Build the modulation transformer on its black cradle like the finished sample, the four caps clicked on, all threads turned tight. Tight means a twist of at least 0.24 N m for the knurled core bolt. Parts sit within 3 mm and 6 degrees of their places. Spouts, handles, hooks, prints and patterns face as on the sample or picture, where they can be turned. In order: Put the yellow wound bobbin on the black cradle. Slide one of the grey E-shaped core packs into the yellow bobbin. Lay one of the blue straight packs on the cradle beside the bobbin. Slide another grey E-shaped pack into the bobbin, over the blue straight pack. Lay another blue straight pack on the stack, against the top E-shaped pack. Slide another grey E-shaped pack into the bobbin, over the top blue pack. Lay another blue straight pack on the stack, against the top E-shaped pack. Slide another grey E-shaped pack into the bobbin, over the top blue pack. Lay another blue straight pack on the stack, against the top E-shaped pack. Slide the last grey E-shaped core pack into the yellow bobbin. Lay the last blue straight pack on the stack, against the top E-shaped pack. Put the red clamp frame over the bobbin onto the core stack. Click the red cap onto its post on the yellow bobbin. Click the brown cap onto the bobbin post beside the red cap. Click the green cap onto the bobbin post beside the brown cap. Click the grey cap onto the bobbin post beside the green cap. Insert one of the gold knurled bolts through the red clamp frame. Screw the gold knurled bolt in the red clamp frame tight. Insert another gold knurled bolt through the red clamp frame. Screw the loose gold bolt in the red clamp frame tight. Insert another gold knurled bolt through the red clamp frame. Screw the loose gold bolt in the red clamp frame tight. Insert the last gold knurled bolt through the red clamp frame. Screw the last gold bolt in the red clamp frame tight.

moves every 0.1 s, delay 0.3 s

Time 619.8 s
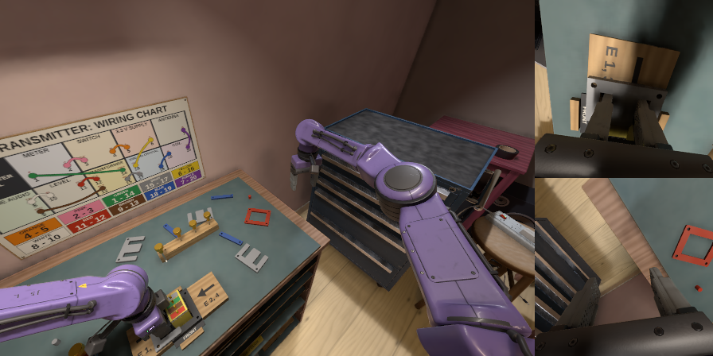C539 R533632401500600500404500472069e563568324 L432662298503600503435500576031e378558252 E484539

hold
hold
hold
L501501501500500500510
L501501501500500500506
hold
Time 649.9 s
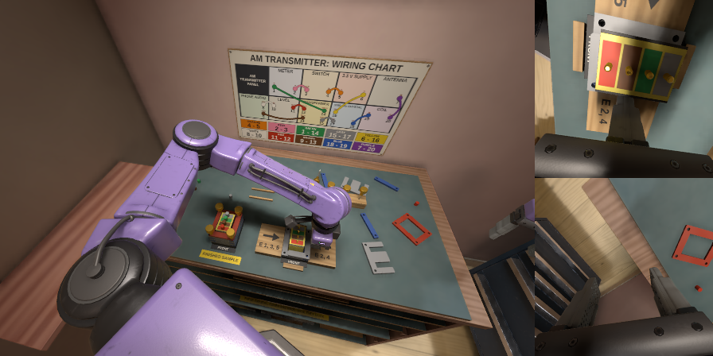C548 R655630311500600500419500559069e613565239 L536657322500600500520500598000e459577344 E536548

R496494501 L503493499
R490489503500499500500 L505485499
R475493508500494500500 L505469499
R459504513500489500490 L500457501e493479500
R446517517500483500500 L485452507
R440525520500480500486 L468456515
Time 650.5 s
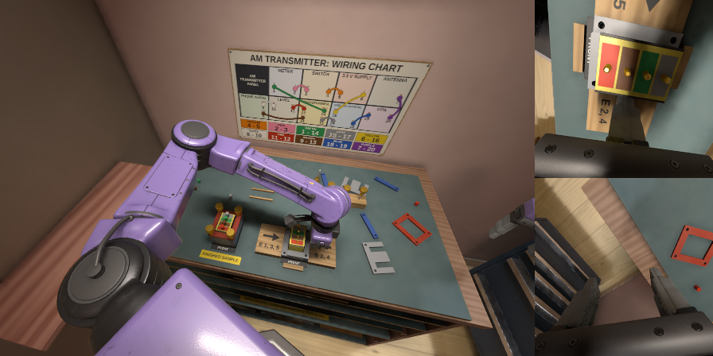C548 R654629311500600500419500558069e612564239 L536656322500600500520500598000e459576344 E536548

R438529521500478500500e496504507 L453465523
R437531521500477500495e494508511 L444474527
R437532521500477500500e492511515 L440480528
R437532521500477500494e488510518 L438483528
R437532520500477501500e486512521 L438484529
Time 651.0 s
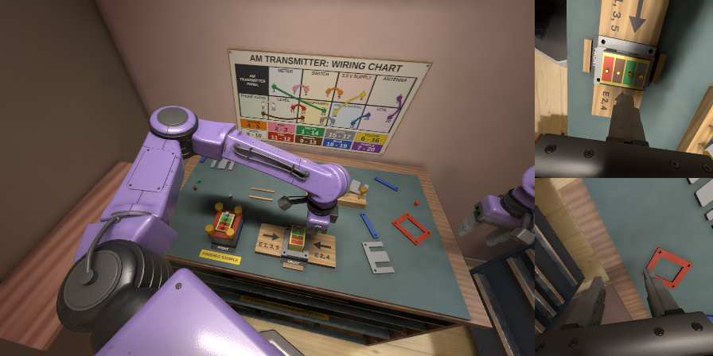C548 R635634318500600500408500540054e612561239 L529639326500600500520500598000e449568344 E536548

R438532520501477501492e484513523 L438485529
R439532520501477501500e482516524 L437485530
R441530520501478500500e480518525 L437485529
R449526517500481500500 L437484530
R459520514500485500500 L438484529
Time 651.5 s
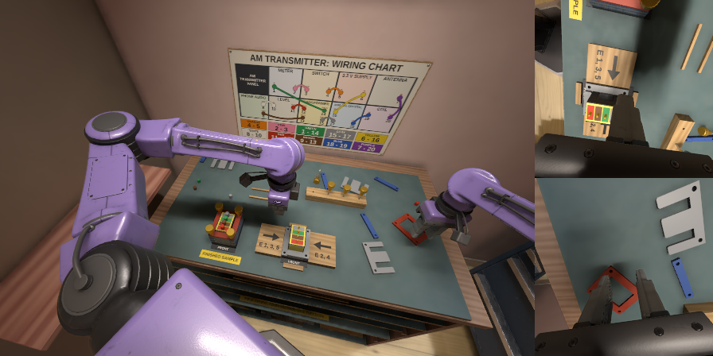C548 R610647326500600500400500509035e607566246 L506631337501600500520500598000e422568337 E536548

R473514509500490500500 L438485530
R483509505501494500500 L438485529
L441486528
L445486526
L456489521
